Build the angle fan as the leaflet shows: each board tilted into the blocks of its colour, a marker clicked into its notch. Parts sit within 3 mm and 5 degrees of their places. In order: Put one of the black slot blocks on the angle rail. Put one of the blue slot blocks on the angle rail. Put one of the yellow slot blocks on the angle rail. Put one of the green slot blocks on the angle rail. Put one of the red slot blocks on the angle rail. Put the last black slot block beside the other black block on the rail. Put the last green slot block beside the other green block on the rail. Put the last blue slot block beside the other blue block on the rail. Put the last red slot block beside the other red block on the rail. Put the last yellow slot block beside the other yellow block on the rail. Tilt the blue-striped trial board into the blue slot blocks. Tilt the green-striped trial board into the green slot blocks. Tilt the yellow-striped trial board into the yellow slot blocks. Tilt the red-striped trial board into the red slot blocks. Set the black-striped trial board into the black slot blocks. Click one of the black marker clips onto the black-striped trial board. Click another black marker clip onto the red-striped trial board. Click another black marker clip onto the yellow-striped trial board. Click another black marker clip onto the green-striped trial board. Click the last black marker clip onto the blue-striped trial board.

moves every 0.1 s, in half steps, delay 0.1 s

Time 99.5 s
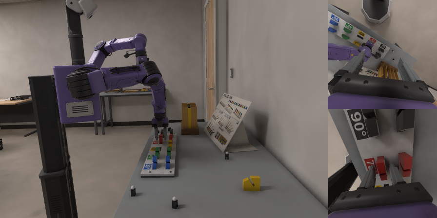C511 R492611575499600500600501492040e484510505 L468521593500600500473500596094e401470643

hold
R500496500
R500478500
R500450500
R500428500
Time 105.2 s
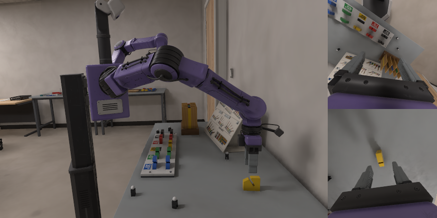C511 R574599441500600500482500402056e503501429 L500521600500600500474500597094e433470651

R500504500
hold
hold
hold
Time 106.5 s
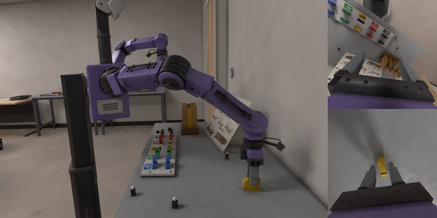C511 R576612443499600501484501401026e508508433 L500521600500600500474500597094e433470651

R498504501500500500474
R500500500
hold
hold
hold
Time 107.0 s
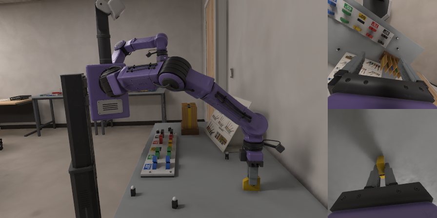C511 R576613443499600501484501401018e508509434 L500521600500600500474500597094e433470651

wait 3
R500492500
R500470500
R497446502
R487440513500498500500e481458486
R474448530500494500500
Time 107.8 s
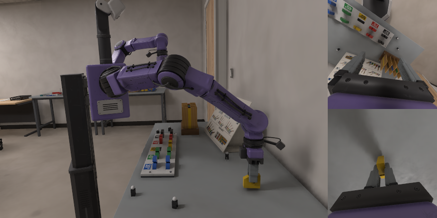C511 R576609443500600501484501401018e507507433 L500521600500600500474500597094e433470651

R453454559500484500500
R432456585500472500500
R414456605500458500500
R405460613500448500500
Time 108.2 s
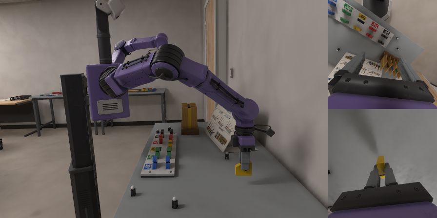C511 R569600451500600501492501400018e502499429 L500521600500600500474500597094e433470651

R402466618499444503500
R401470621499442503500
R401476621499442503500e503462522
R400480619501442502500e509464530
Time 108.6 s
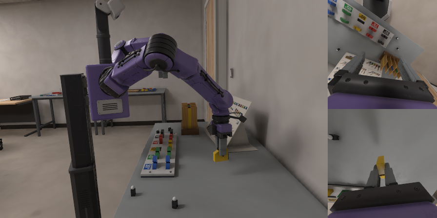C511 R552593472500600500524500403018e498492428 L499521600500600500474500597094e433470651

R400484619501442502500e518466541
R397488619501442502500e527470550
R397490622501440502500
R396492620501440502500
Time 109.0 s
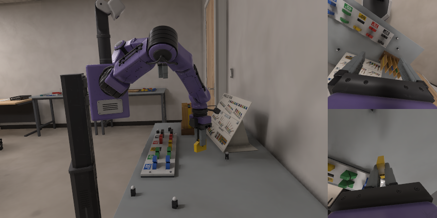C511 R535590493500600500557500418018e500485435 L500521600500600500474500597094e433470651

R397494622501440502500
R398498621501442502500
R398506621501442502500
R399514622503442501500
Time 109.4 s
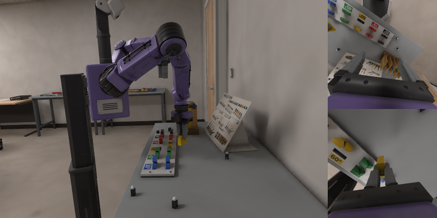C511 R517589514500600499582499443018e508481450 L500521600500600500474500597094e433470651

R401524624503442501500
R404534622502444503500e530522649
R413546610502454503500
R426556594502466503500
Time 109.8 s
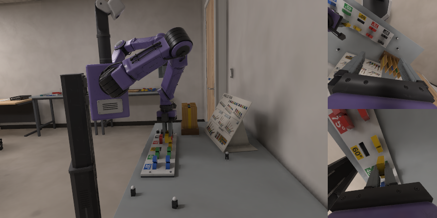C511 R500593535500600499597499475018e515482474 L500521600500600500474500597094e433470651

R449560564503480501500
R470558535
R487540513
R495520503
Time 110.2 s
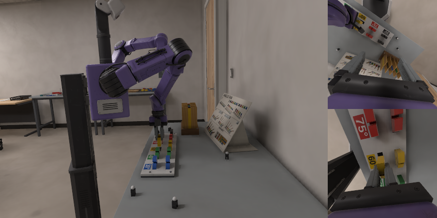C511 R490603547500600499600500490018e517490493 L499521600500600500474500597094e433470651

hold
hold
hold
R500506500498498501500
R500514500
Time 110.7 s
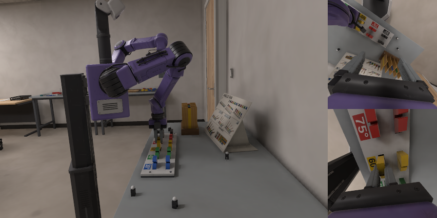C511 R489606548500600500600500490018e517492495 L499521600500600500474500597094e433470651

R500518500
R500518500
R500516500
R500516500
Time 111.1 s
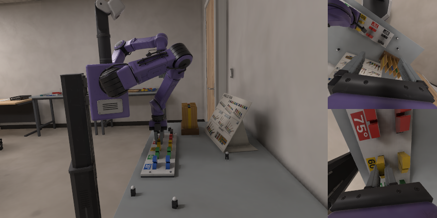C511 R489608548499600499600501491018e517494496 L500521600500600500474500597094e433470651

R500512500
R500508500
hold
hold
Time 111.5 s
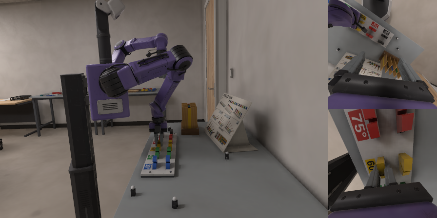C511 R489611548499600499600501491018e518496497 L500521600500600500474500597094e433470651

R500504500500500500522
hold
hold
hold
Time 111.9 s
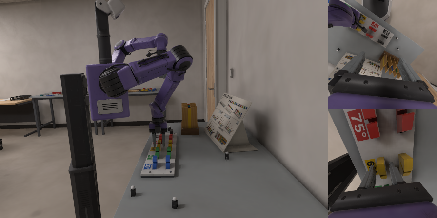C511 R489611548499600499600501491040e518496497 L500521600500600500474500597094e433470651

R499498498
hold
R500490500
R500466500
R501438502
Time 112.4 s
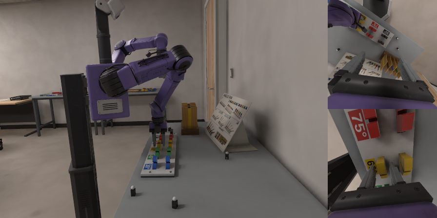C511 R489610548499600499600501491040e518496497 L500521600500600500474500597094e433470651

R500424500
R500428500
R499454498
R500478500
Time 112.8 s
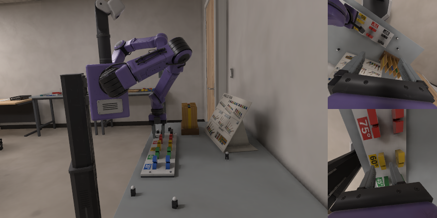C511 R489598548500600500600500491040e516488492 L499521600500600500474500597094e433470651

hold
hold
hold
B499500499
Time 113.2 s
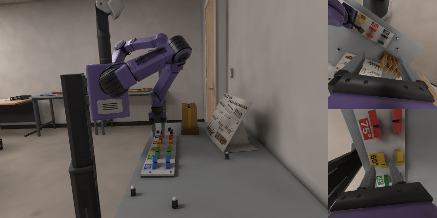C511 R489596548499600499600501491040e516487490 L500521600500600500474500597094e433470651

B492500491
B479500476
B465501458
L490494492 B453502443
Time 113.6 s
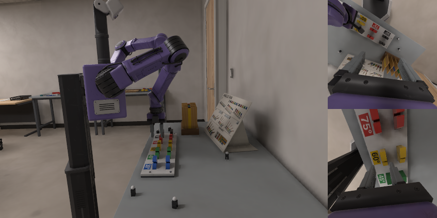C511 R486597544499600499599501487040e511487487 L498522596499600500478500598094e432470649

R491496494 L489494491 B445503434
B442504432
R499500498500500500500 B444504434
B450503443
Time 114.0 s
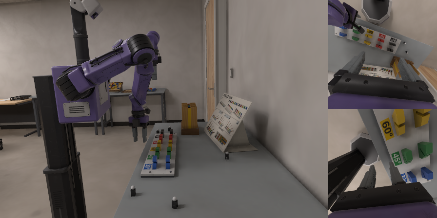C511 R463596526499600500595501468040e480487467 L485521574500600500497500600094e432470641

B461502457
R503500505 B475501472
L507502503
L509504503
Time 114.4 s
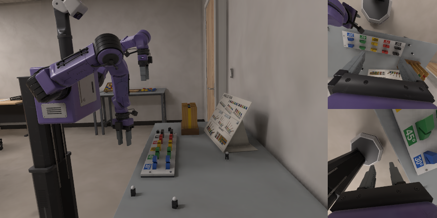C511 R447596518500600500591500458040e454487455 L474520563501600500509500600094e430470634

hold
hold
hold
R494498499
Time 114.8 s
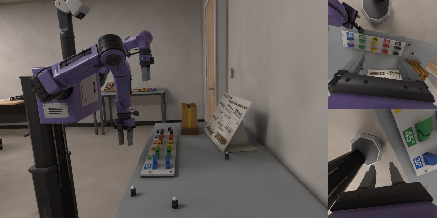C511 R449597519499600499591501458040e453487455 L476521564500600500508500600094e430470635

hold
hold
hold
hold
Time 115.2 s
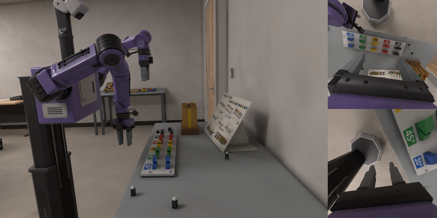C511 R448596519499600500591501458040e453487455 L476521564500600500508500600094e430470635

hold
R498498494500502500500
R506498467500512500500
R516498431500526500500
